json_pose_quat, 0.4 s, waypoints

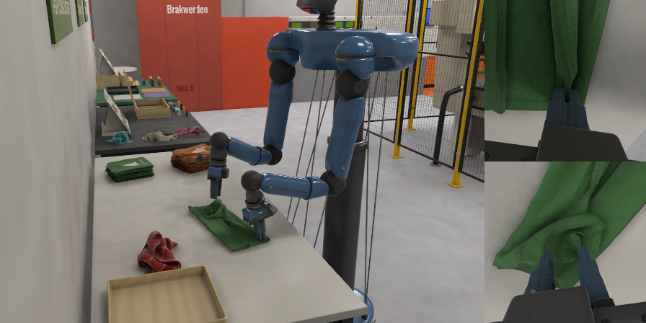R 447 -137 96, 10 -1 -100, 72 69 6, 30. L 402 142 24, -18 0 -98, -98 -1 18, 4. Base. Camera 1197 1412 800, -47 -83 -31, -87 49 0
{"right": {"position": [0.447, -0.137, 0.096], "rotation": [0.045, 0.390, 0.919, 0.016], "gripper": 0.030}, "left": {"position": [0.402, 0.142, 0.024], "rotation": [0.062, 0.707, -0.702, -0.064], "gripper": 0.004}, "base": [0.000, 0.000, 0.000]}

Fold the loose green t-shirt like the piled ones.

{"right": {"position": [0.456, -0.128, 0.085], "rotation": [0.031, 0.286, 0.958, 0.008], "gripper": 0.027}, "left": {"gripper": 0.001}}
